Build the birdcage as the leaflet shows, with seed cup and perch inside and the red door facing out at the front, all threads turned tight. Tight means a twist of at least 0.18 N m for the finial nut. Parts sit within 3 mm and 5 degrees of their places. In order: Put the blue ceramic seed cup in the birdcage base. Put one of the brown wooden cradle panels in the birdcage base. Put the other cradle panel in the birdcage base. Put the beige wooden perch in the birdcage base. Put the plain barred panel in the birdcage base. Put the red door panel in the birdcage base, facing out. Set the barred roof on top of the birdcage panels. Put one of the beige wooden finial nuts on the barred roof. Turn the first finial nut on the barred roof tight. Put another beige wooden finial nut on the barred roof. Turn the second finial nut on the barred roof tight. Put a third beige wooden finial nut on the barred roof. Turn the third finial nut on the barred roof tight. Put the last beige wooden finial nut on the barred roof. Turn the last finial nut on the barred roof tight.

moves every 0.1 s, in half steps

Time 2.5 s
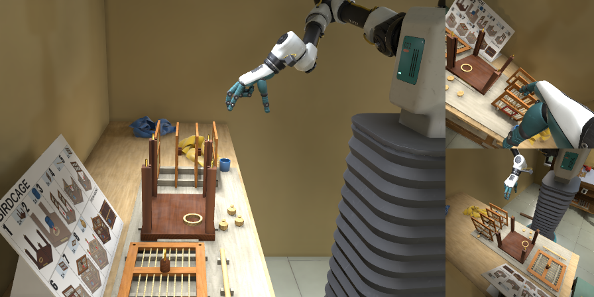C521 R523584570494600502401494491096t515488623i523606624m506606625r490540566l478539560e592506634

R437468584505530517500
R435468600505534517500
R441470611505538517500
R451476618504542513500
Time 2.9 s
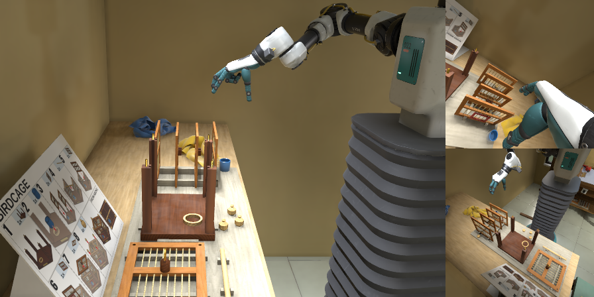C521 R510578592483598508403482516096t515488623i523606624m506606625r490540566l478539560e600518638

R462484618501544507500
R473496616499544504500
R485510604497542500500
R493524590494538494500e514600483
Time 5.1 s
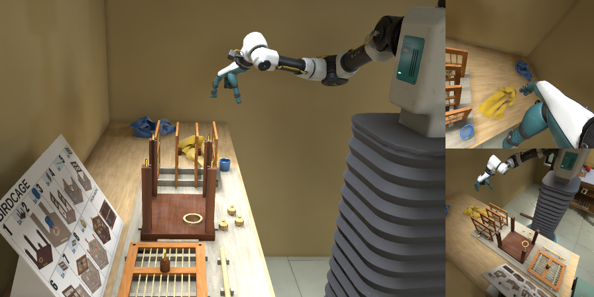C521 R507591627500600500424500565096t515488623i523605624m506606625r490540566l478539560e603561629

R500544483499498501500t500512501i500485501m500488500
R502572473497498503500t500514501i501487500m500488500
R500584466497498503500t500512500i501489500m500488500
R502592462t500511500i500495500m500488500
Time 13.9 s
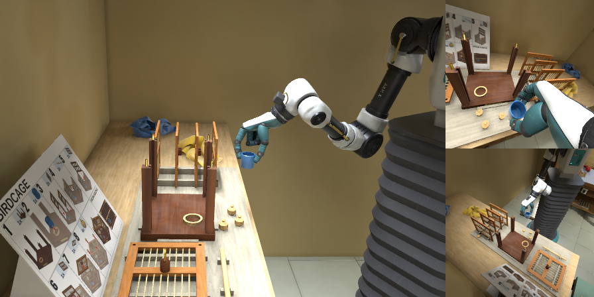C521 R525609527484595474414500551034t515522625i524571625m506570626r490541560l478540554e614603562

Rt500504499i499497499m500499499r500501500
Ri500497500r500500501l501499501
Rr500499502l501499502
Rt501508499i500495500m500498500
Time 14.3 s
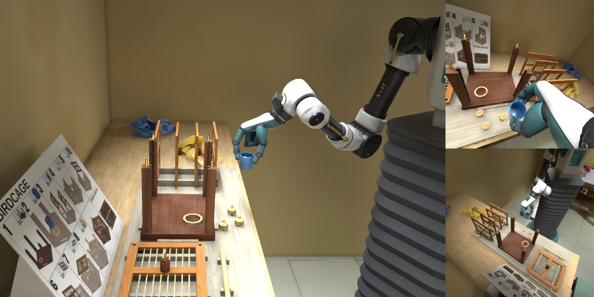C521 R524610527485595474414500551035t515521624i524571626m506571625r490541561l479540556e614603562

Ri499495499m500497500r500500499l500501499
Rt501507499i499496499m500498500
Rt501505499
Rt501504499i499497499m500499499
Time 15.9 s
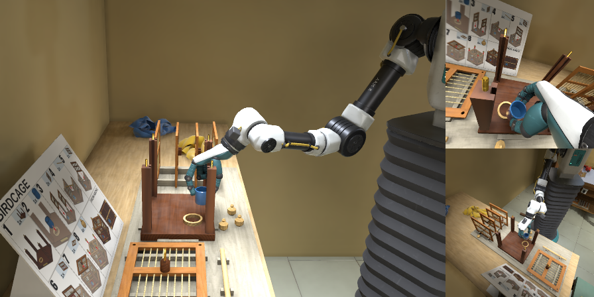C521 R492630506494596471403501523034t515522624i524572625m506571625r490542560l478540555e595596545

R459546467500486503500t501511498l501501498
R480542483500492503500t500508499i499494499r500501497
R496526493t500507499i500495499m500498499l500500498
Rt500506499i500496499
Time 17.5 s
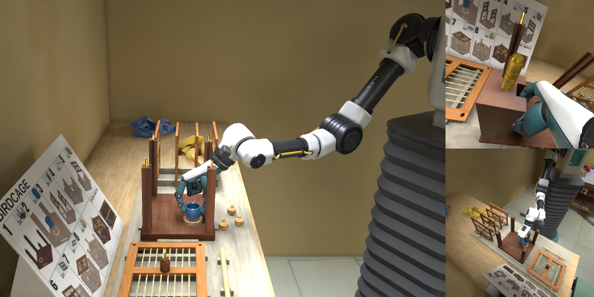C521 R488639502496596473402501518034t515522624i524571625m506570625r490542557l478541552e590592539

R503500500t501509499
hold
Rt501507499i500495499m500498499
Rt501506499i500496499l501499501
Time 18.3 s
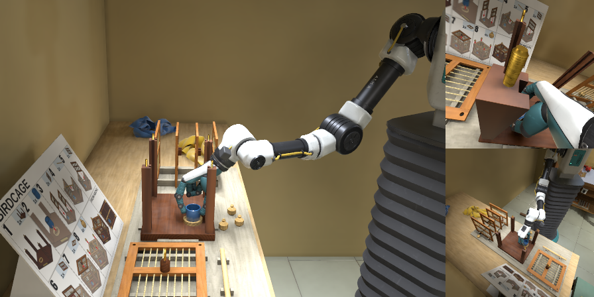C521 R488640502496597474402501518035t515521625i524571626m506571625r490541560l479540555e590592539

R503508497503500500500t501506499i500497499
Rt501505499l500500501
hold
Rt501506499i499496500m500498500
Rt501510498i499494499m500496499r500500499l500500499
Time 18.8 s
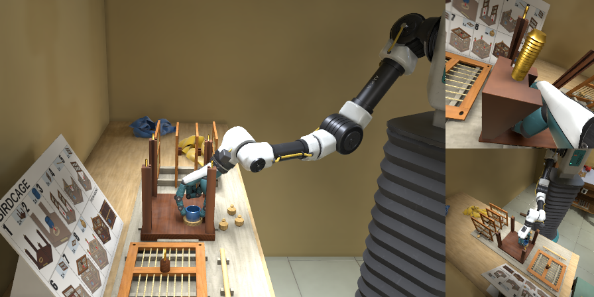C521 R488641502496597475402501518034t515522624i524571626m506571625r490541561l478540556e590592538

Rt500507499i499496499m500497499
R503498500500498500500t500501500i500499500m500499500l501500500
R503496500t500498500i500502500m500502500r500500501l500500501
R503496500501498501500t500496500i500504500m500504500
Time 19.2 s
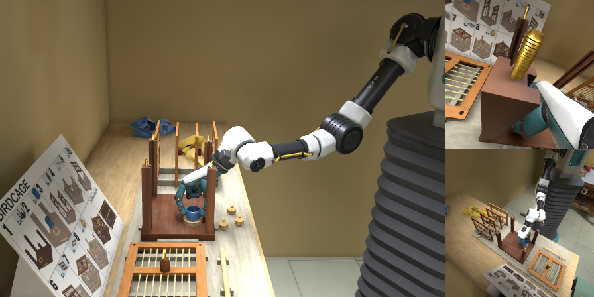C521 R488641502496597475401501517037t515520624i524573626m506571625r490541561l478540555e590592538

R503490500i500504500m500504500
R503468500m500504500
R500444506r500500502l500500501
R491428520504498499500r500499503l500500502
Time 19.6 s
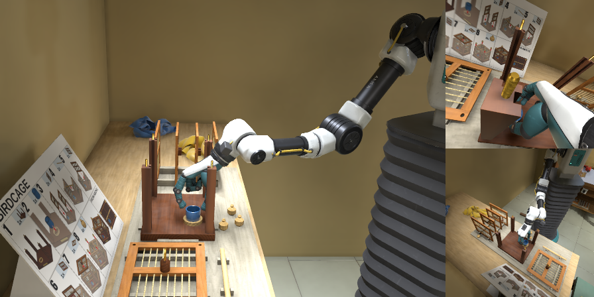C521 R488634503496597476401500517043t515518624i524576626m506576625r490541562l478540556e590592539

R483424539508496500500r500499503
R472420558511494500500r500500502
R468424573513492502500r500500502l501499502
R465426579513492502500
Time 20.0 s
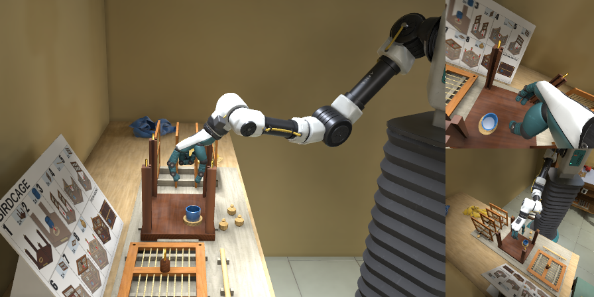C521 R482620516496599483401498512043t515518624i524576626m506576625r490540565l478540559e584589545

R468432584513492502500
R471432587513492502500
R478438592513492502500
R486442595514494500500
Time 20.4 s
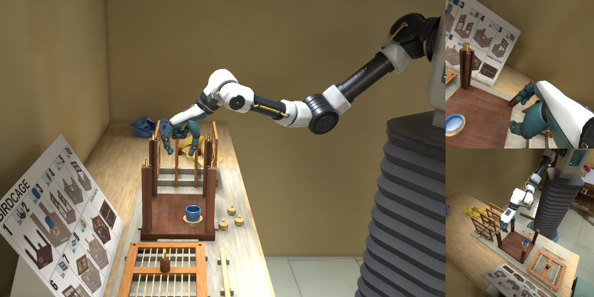C521 R476607534496600492400496506043t515518624i524576626m506576625r490540566l479539559e577583557

R497450600516494502500
R512458601517492500500
R523466604518492499500
R527474602520492497500
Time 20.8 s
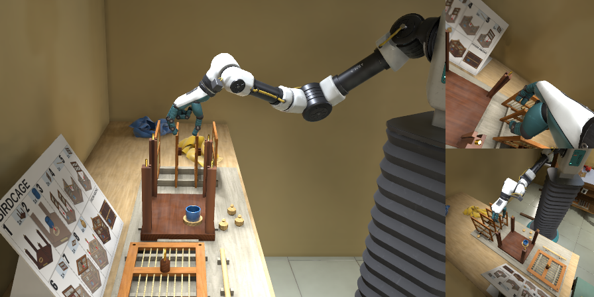C521 R478600556496600504400496501043t515518624i524576626m506576625r490540566l479539559e577578575

R530484602521492499500
R530498602524490496500
R529508595526490495500
R522514574523492497500
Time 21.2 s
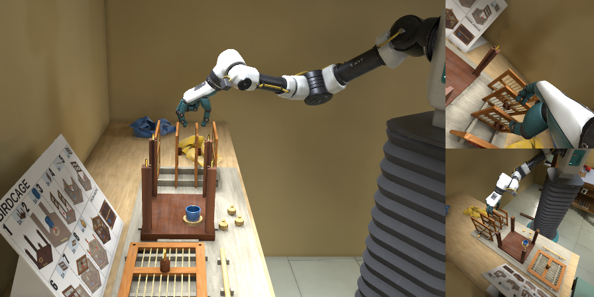C521 R483601576498598520400499494043t515518624i524576626m506576625r490540566l479539559e582571595

R515514547517494497500
R508508523510496499500
hold
R501498499
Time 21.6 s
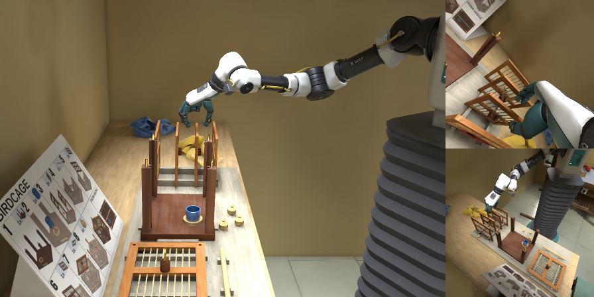C521 R484603581498596526400500492043t515518624i524576626m506576625r490540566l479539559e584568600

hold
hold
hold
R503510500t500505500i500495500m500495500
R503524500
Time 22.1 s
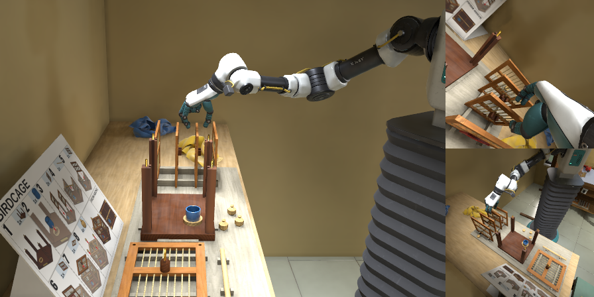C521 R484604581498597526400500492039t515520624i524573626m506574625r490540566l479539559e584569600

R504532499t500505500i500495500m500495500
R504526499t500508499i499496499m500497499r500500499
R503516497t500501500i500499500m500499500r499500500
hold
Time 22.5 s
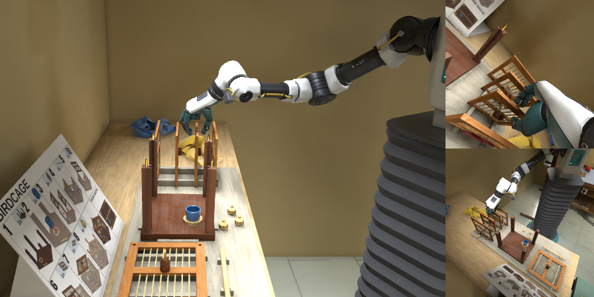C521 R484609581498597526400500492030t515525624i523570625m506570625r490540566l479539559e585572598

hold
hold
Rt501515500i498493500m498492501r501500500
hold
Ri498493500m498492501
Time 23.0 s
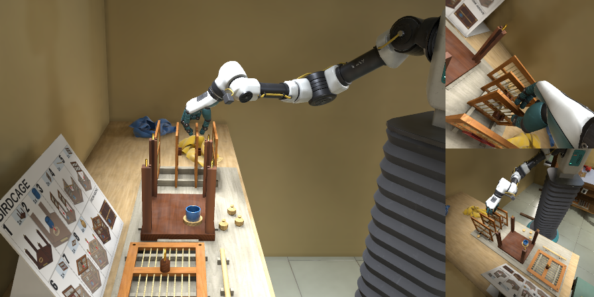C521 R484609581498597526400500492016t516534625i522565626m504564626r490540566l479539559e585572598

Ri499493500m500491500
Ri499493500m500492499
Rt500501500i500493500
Rt500502500m500494498
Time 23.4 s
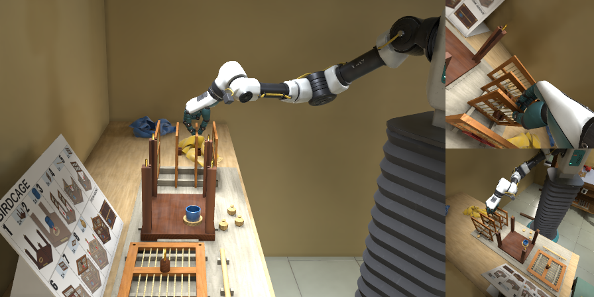C521 R484609581498597526400500492005t516537625i521557626m504557626r491540566l479539559e585572598

Rt499504499i500496499m501492497
Rt499507498i499495498m501491496
Rt499510498i499494498
Rt499513497i499494498m500492496
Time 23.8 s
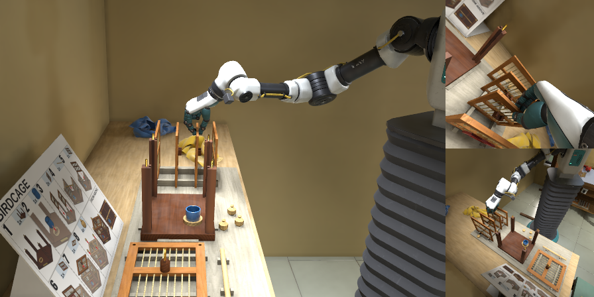C521 R484609581498597526400500492003t516536625i521554625m504554625r491540566l479539559e585572598

Rt499515496m500493496
hold
R503488500
R503470500
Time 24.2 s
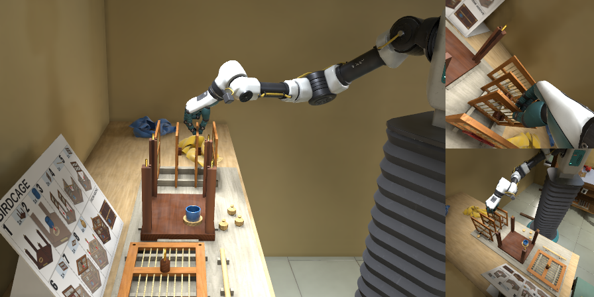C521 R484608581498597526400500492002t515537626i520555626m504554626r491540566l479539559e585572598

R501456499
R501454499
R501464499
R501478499
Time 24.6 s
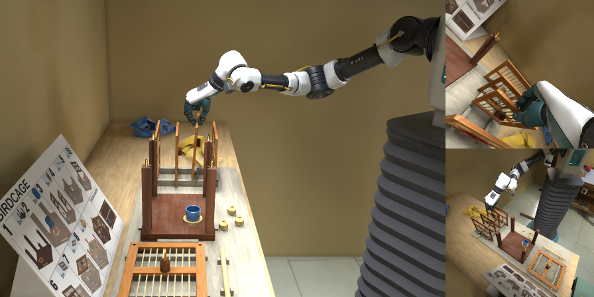C521 R484601581498597526400500492002t515537626i520555626m504554625r491540566l479539559e584567601

hold
hold
hold
R502482476500498500500
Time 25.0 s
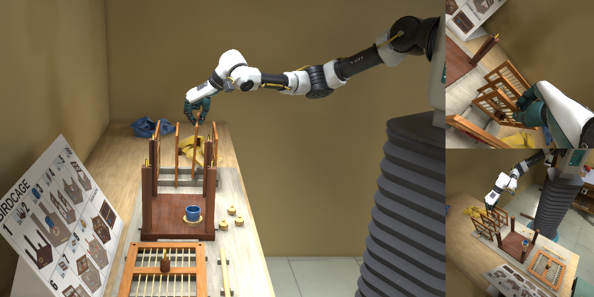C521 R484601581498597526400500492002t515537626i520555626m504554625r491540566l479539559e584567601

R501464449499494499500
R500446422499488499500
R497436408499484499500
R496430401500482500500
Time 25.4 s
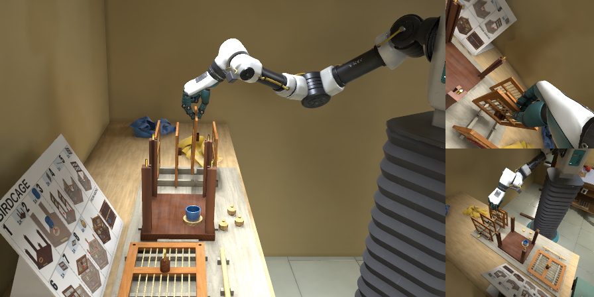C521 R484590565497597525401501483002t515537626i520555626m504554625r491540566l479539559e579572590

R496432401500480500500
R501432401499474499500
R505432402499468499500
R507432404499460499500
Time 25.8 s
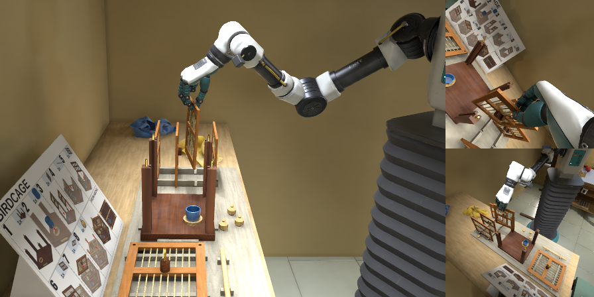C521 R483577545493597523407501464002t515537626i520555626m504554625r491540566l479539559e571574570

R504434407499454499500
R501438412499452499500
R497442419500452500500
R495444424500450500500
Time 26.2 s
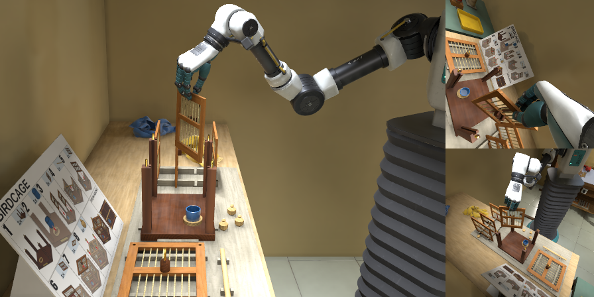C521 R482566528486597519424502435002t515537626i520555626m504554625r491540566l479539559e565568556

R495444426500450500500
R497448428500450497500
R497452431500450497500
R495454432500450500500
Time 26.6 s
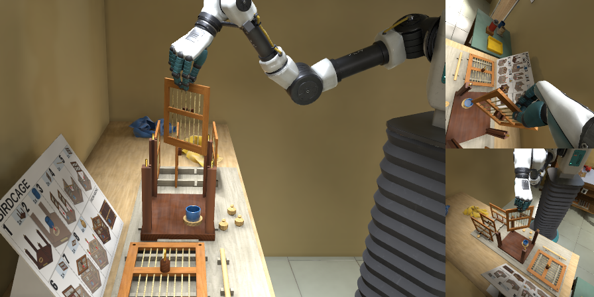C521 R481556513482597514451504413002t515537626i520555626m504554625r491540566l479539559e560558544

R495456432500450500500
R498462432500450500500
R499466431500452500500
R502476436500452500500
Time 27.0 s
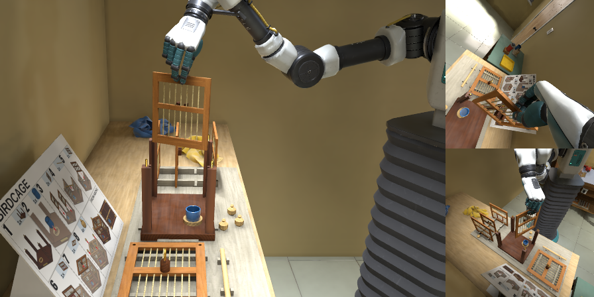C521 R479550499479597507484504401002t515537626i520555626m504554625r491540566l479539559e556544533

R505484439499452499500
R508494451500458500500
R508500462500466500500
R507514479500478500500
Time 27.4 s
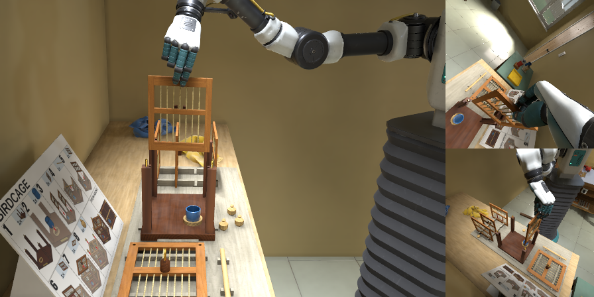C521 R480550490478598501512504401002t515537626i520555626m504554625r491540566l479539559e556532527

R506524492500488500500
R506520497
hold
hold
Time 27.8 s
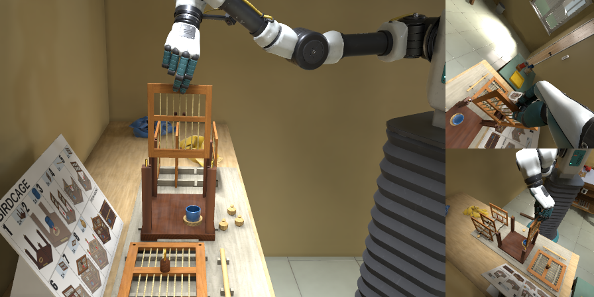C521 R480553489478598501515504401002t515537626i520555626m504554625r491540566l479539559e556532526

hold
hold
hold
R507496501
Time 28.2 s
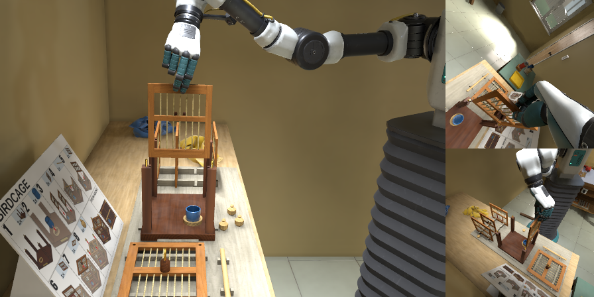C521 R480553489478598501515504401002t515537626i520555626m504554625r491540566l479539559e556532526

R508496500
hold
hold
hold
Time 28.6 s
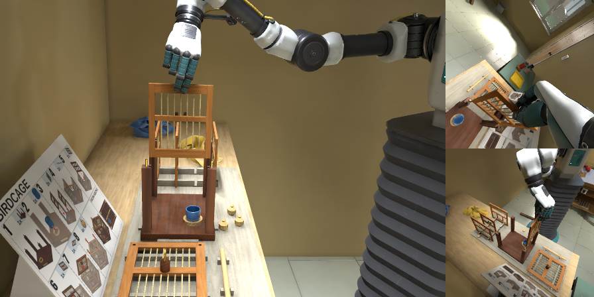C521 R480553489478598501515504401002t515537626i520555626m504554625r491540566l479539559e556533526

R504496499
R506498497501498501500
R506506497
R506516497503500500500
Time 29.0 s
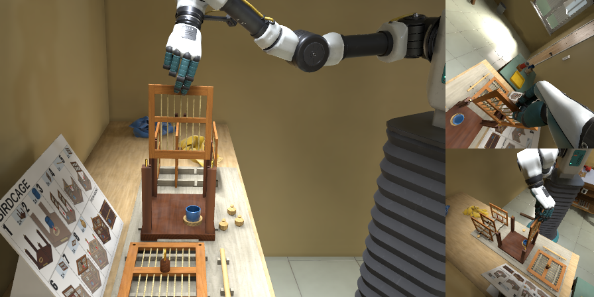C521 R480555489478598501515505401002t515537626i520555626m504554625r491540566l479539559e556533526

R504524499
R504522499
R504512501
hold
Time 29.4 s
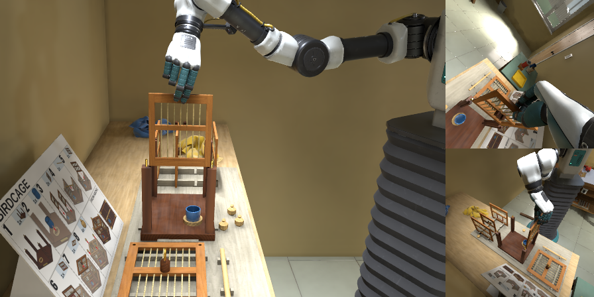C521 R480559489478598502515506401002t515537626i520555626m504554625r491540566l479539559e557536526

R506496500
hold
hold
R504498499
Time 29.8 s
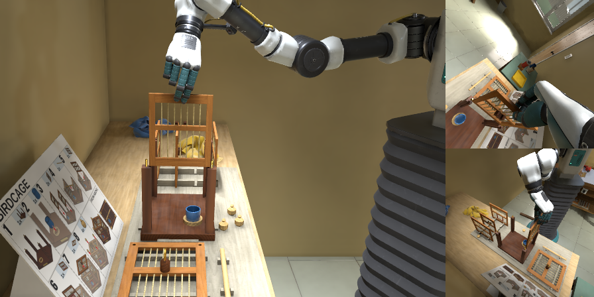C521 R480559489478598502515506401002t515537626i520555626m504554625r491540566l479539559e557537526

R504502499
R503506500
R503508500
hold
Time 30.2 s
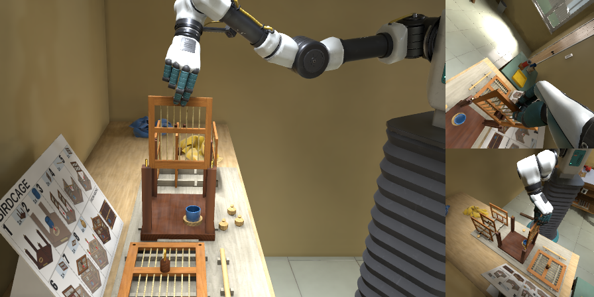C521 R480561489478598502515505401002t515537626i520555626m504554625r491540566l479539559e557537526

R506500500
hold
hold
hold
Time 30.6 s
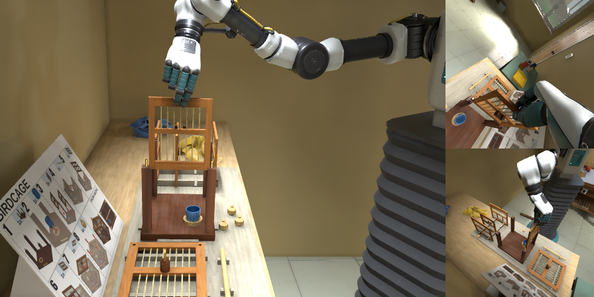C521 R480561489478598502515505401002t515537626i520555626m504554625r491540566l479539559e557538527

R504524499
R504556499
R504586499
R503596500
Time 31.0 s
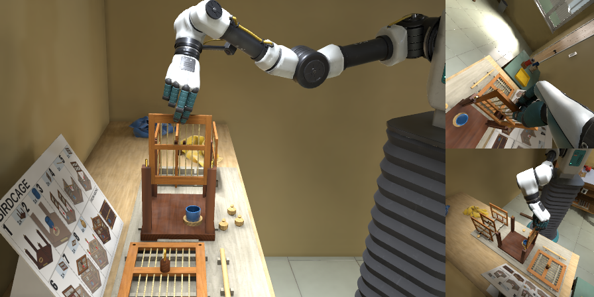C521 R480574488478598502515506401002t515537626i520555626m504554625r491540566l479539559e558544527

R504604501
R504602501
R504602499
R504594499
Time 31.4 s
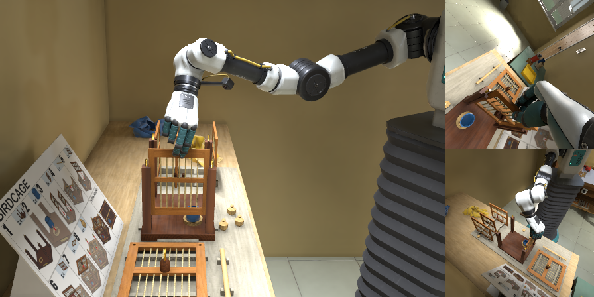C521 R480596489478598502515506401002t515537626i520555626m504554625r491540566l479539559e560552529

R504574499
R504548499
R504520499
hold
